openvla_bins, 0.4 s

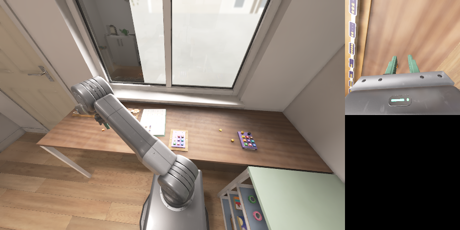R -492 82 877, 0 72 70, 38 64 -66, 30. Base. Camera 739, 0 -72 -70

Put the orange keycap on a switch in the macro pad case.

81 131 139 128 121 120 70 128 128 128
